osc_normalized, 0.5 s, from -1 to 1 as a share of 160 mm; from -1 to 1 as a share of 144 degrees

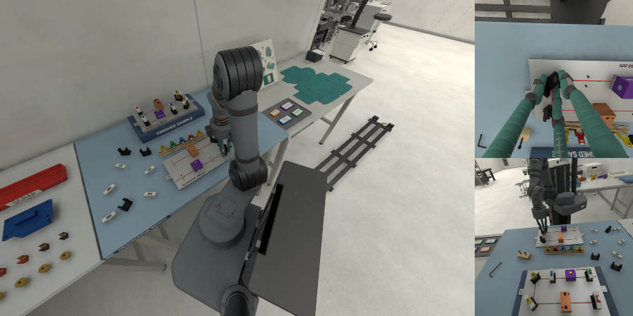R 217 -334 32, 1 0 -100, -25 97 0, 31. Base. Camera -32 101 663, 22 -54 -81, -92 -38 0

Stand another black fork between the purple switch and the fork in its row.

[0.000, 0.000, 0.037, 0.000, 0.000, 0.000, 0.31, 0.000, 0.000, 0.000]
